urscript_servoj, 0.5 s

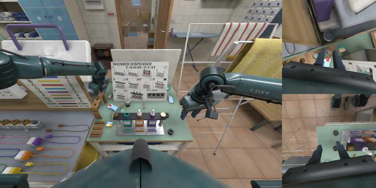R joints 91 60 -94 126 -92 87 55, 361 -223 185, 0 0 -100, -19 98 0, 46. L joints 101 31 -124 80 80 -73 112, 579 282 141, 21 37 -90, 87 -50 0, 26. Torso joints 452. Base. Head 0 44. Camera 112 0 565, 72 0 -69, 0 -100 0
servoj([1.5856, 1.0522, -1.6390, 2.2044, -1.5989, 1.5227, 0.9614]) # right
rq_move(149) # right
servoj([1.7689, 0.5467, -2.1562, 1.3983, 1.3937, -1.2749, 1.9556]) # left
rq_move(196) # left
set_torso([0.452])
set_base([0.000, 0.000, 0.0000])
set_head([-0.0022, 0.7603])

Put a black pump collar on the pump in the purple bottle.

servoj([1.5745, 1.0454, -1.6448, 2.2033, -1.6125, 1.5134, 0.9461]) # right
servoj([1.7829, 0.5523, -2.1498, 1.4066, 1.4002, -1.2895, 1.9502]) # left
rq_move(239) # left
set_base([0.000, 0.000, -0.0002])
